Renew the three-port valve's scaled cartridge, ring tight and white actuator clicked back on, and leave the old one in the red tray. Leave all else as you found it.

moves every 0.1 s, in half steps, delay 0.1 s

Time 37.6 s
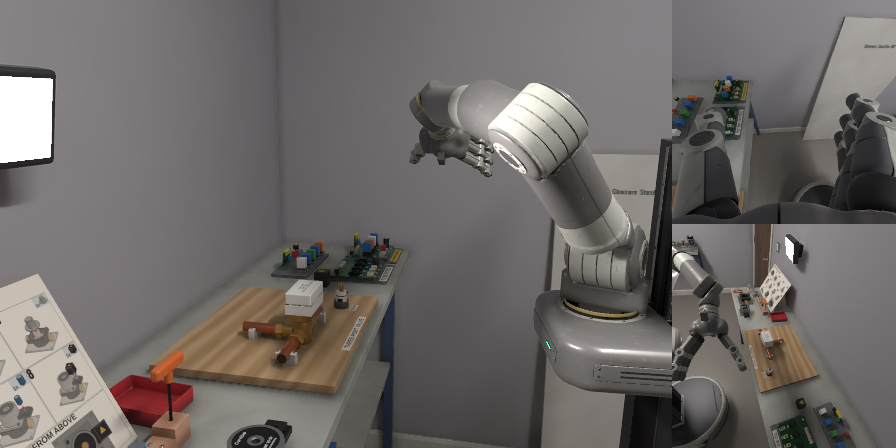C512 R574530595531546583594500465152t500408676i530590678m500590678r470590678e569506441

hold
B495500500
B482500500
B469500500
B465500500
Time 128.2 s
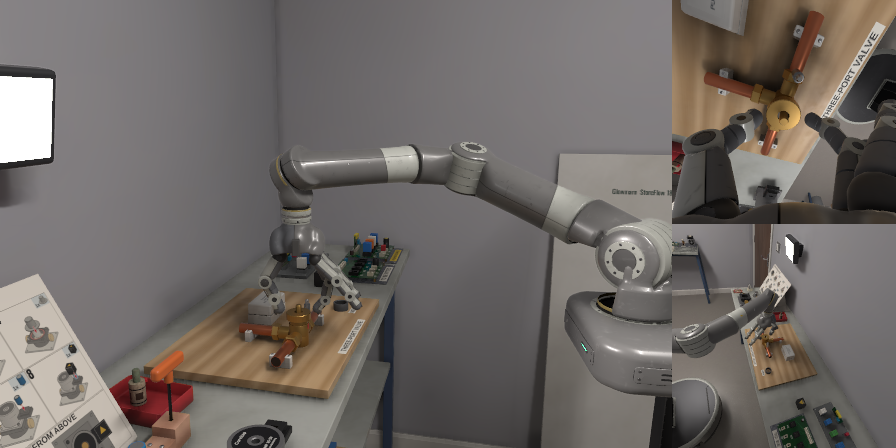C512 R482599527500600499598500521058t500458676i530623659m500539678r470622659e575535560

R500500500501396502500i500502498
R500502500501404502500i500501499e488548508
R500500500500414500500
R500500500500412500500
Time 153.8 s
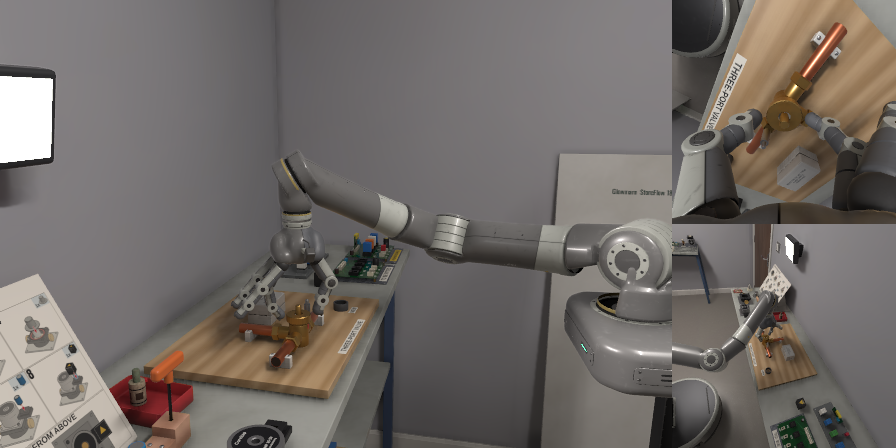C512 R482601527500600500411500455059t500458675i530625657m500540678r470625657e566575556

R499504498500428500500e499504498
R500504500502450499500
R500500500502480499500e502490503
R499500498500496500500
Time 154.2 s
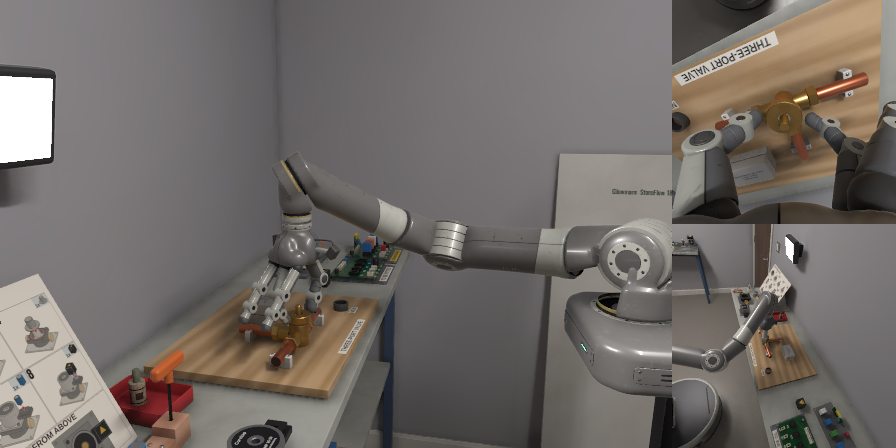C512 R482602527500600500441500419059t500458675i530625657m500540678r470625657e566575556

hold
hold
R502502499t500504501m500496500
Rm500495500e503492505
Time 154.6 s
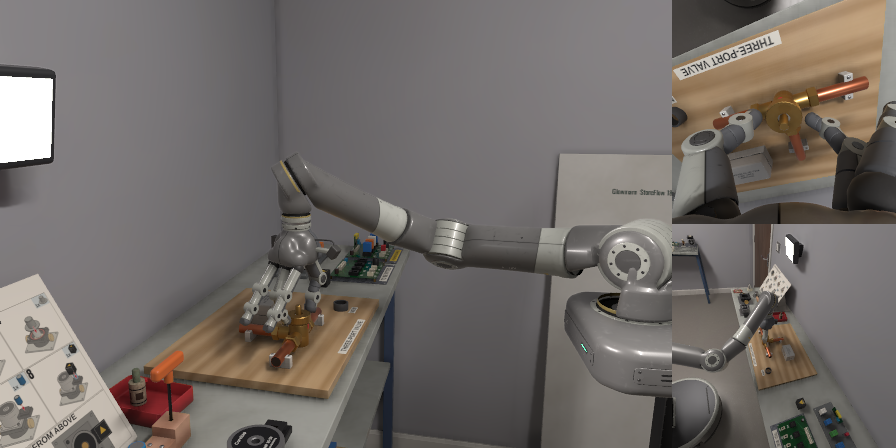C512 R482602527500600500441500419058t500458676i530625657m500539678r470625657e566575556

R500502500t500505500m500495500
R500502500t500505500m500495500
Rt500506500m500495500
R500500500500502500500m500495500e502494503
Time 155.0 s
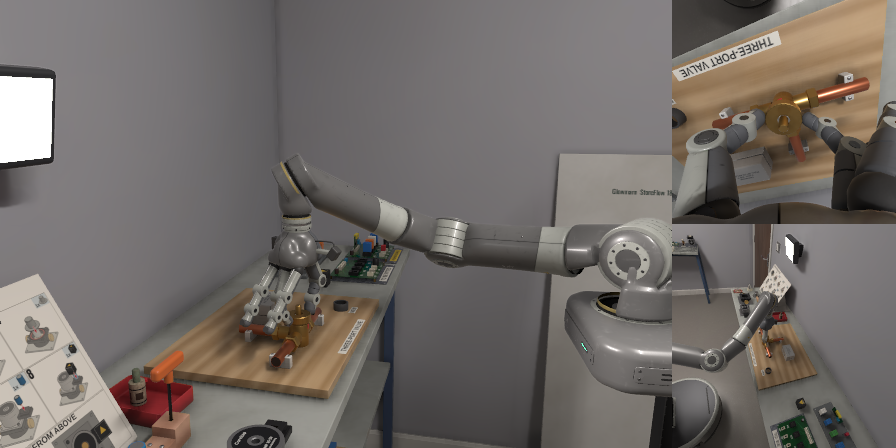C512 R482603527500600500441500419048t500463676i530625657m500534678r470625657e567574557

R500500500500514500500t500506499i500499501m500491498r500499501e505482508
R500500500500532500500t500517495i500496504m500473491r500494505
R500500500500558500500t500528490i500493506m500458482r500493506e515448519
R500500500500580500500t500530488i500491507m500455479r500493506
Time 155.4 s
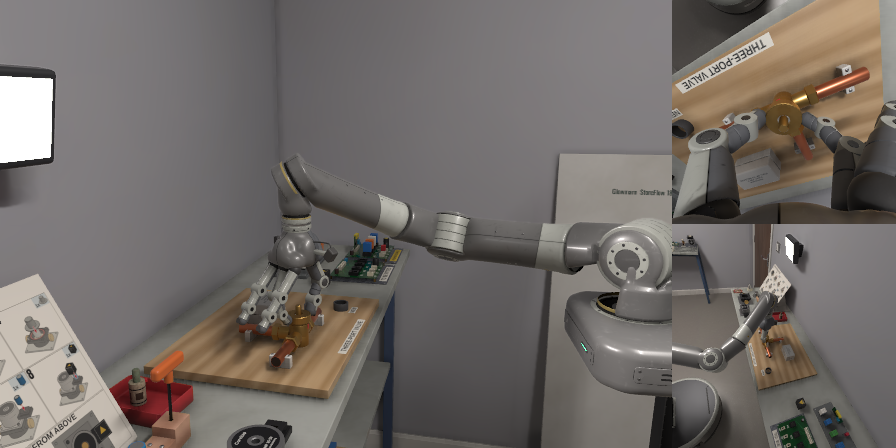C512 R482603527501600501423501437044t500465676i530621660m500532678r470621660e568567560

R500498500498590501500t500532488i500490508m500455479r500492506e522426519
R500498500498594501500t500531489i500493505r500492506
R500498500498594501500i500496502r500492506e510450505
R500498500498594501500i500498501r500492505
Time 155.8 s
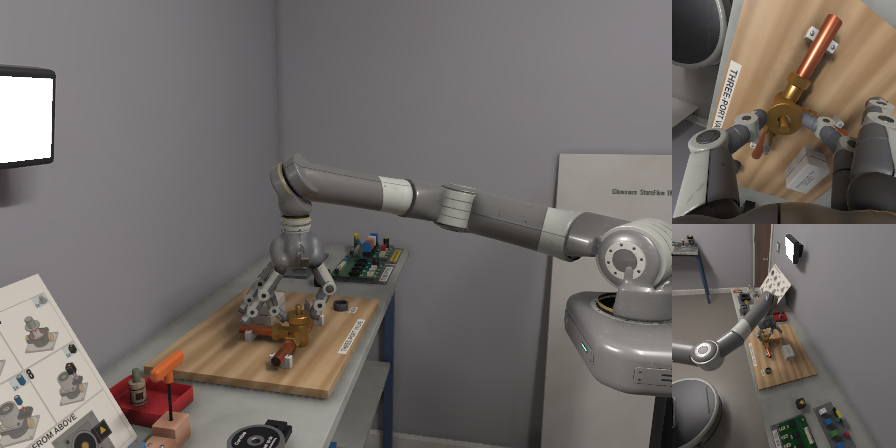C512 R482603527500600500400500493043t500466675i530610669m500532677r470613666e571555562

R502498499500596500500i500496502r500492505e509452499
R500498500500596500500i500493504r500492505e508458497
R502498506500582500500t500529489r500492504e507474500
R505498508500566500500i500493504
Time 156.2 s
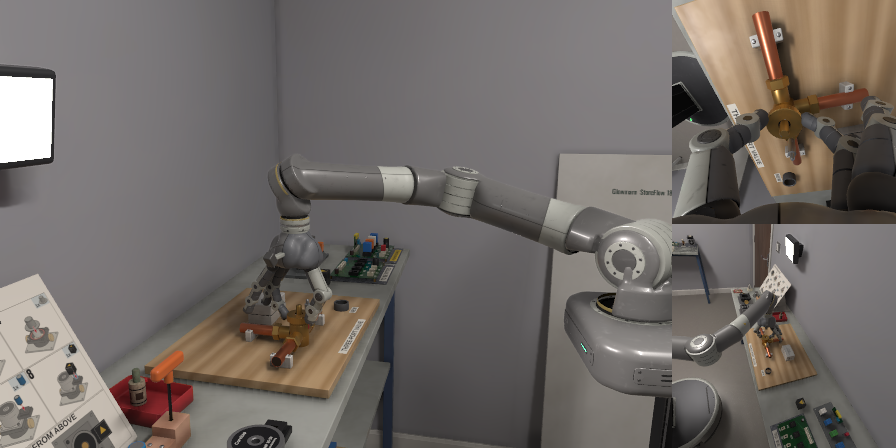C512 R481603526500600500419500558041t500468675i530604672m500532678r470604672e573546561

R506498510501540502500
R504498507501516502500i500496502m500458480r500496502
R503498505
Rt500526490m500459480r500496502
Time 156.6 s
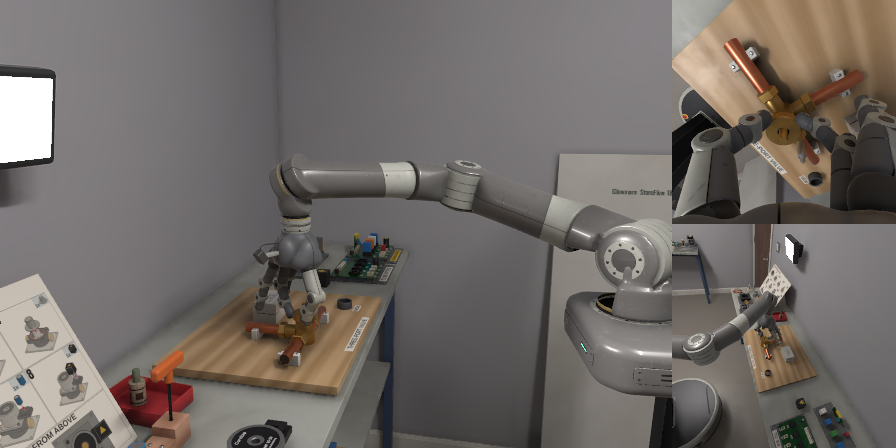C512 R481603527500600499436500577030t500472674i530599675m500525676r470597675e574542562

Rt500526490i500498501
hold
hold
hold
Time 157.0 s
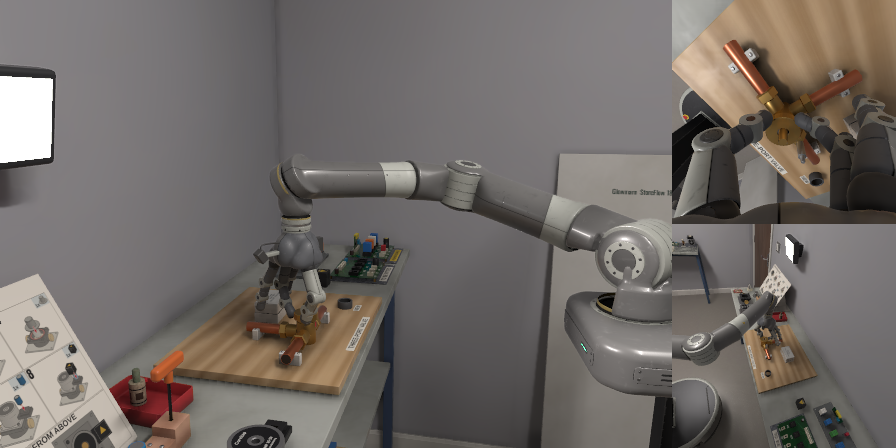C512 R482603527500600499436500577029t500473674i530597676m500525676r470595676e574542562

hold
hold
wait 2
R503498501t500515495m500477491
R503496501t500501500m500498500
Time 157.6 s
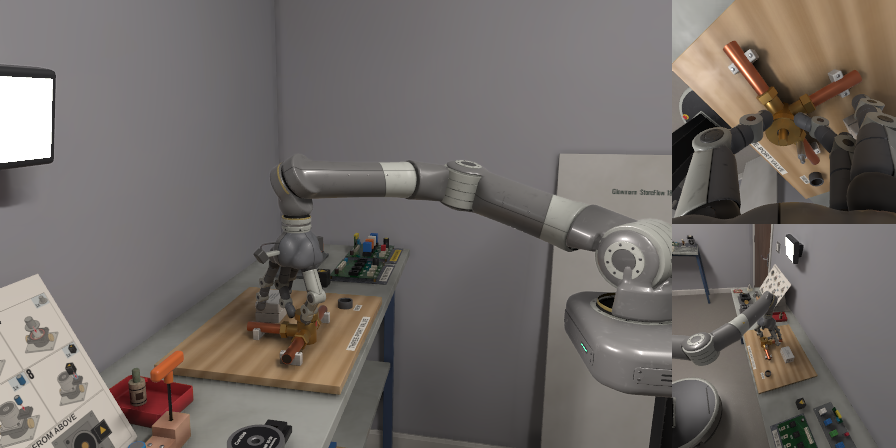C512 R482603527500600500436500577027t500473674i530597676m500524676r470595676e574542562

R504496502t500498500m500501500
R505498504502496499500t500497500m500502500
R506500506t500497499m500503499
R509498506500496500500t500493500i500507497m500508500r500507497
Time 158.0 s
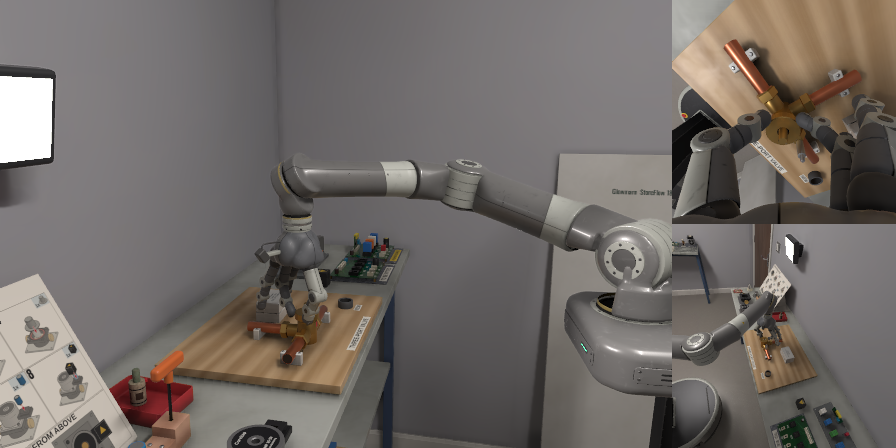C512 R482603527500600500435500576034t500470674i530597676m500527677r470595676e574542562

R511498510500494500500t500487501i500516491m500514500r500517491
R511500510500494500500t500485502i500516490m500515501r500519489e506512510
R510500508500494500500t500488502i500511492m500509501r500516490
R509500506499494498500t500497501i500509493m500502501r500512491
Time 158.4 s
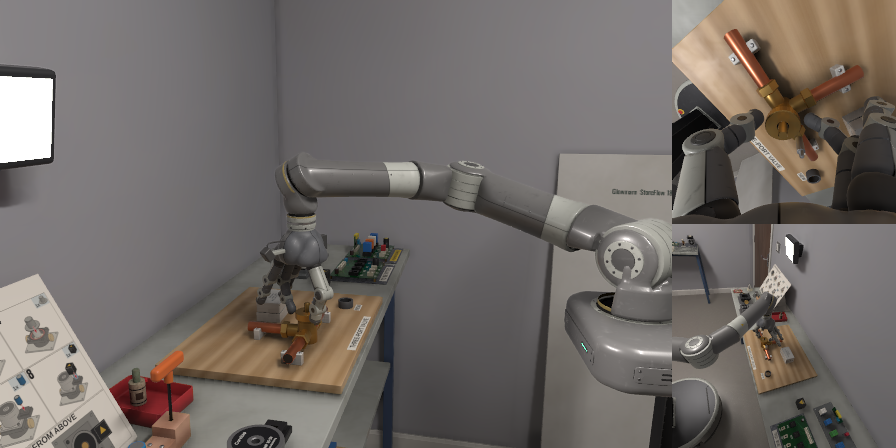C512 R484602529499600500432500573062t500456676i530612667m500542678r470613667e577543564

R508500505i500512491r500511491
R504500502500498500500t500503500i500510492r500506495
Rm500499500
R503500501500498500500i500503497r500505496
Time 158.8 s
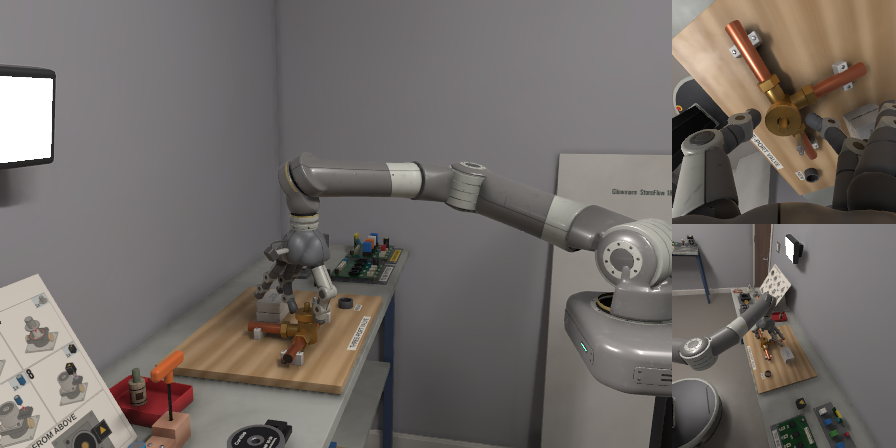C512 R485602530500600500431500572060t500457676i530623658m500541678r470621660e577544565

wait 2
Rr500502498
hold
Rt500504500m500496500
R501500502t500505500m500495500
R502500503t500505500m500495500
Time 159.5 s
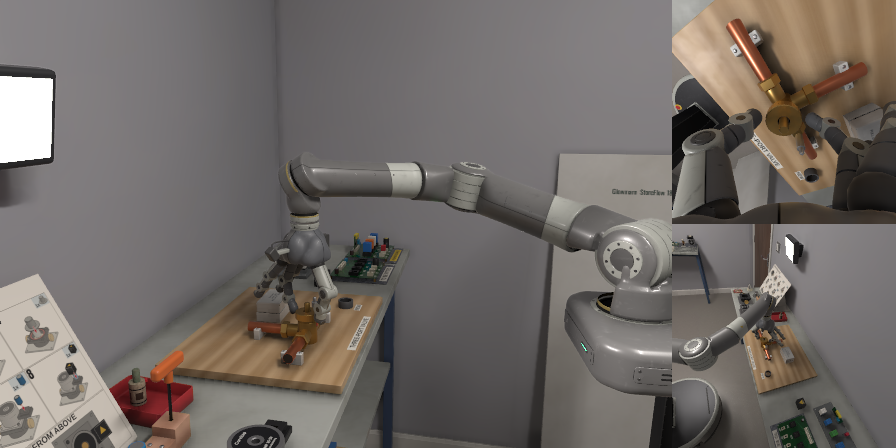C512 R486602530500600500430500572057t500459676i530624657m500539678r470622659e578544565

R502500503t500505500m500495500
Rt500505500m500495500
R503500501t500501500m500495500
Rt500506498i500499501m500492498r500502498
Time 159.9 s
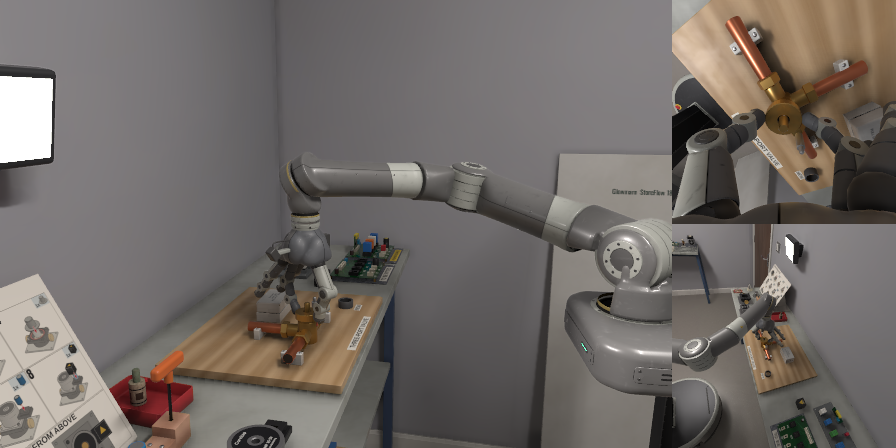C512 R486602531500600500430500572049t500463676i530624657m500535678r470622659e578544566

Rt500517495i500495505m500474492r500499501
Rt500528491i500493506m500459483r500495504
R500500500500508500500t500530489i500493506m500455480r500492506
R500500500500516500500t500531489i500492506m500454480r500491507
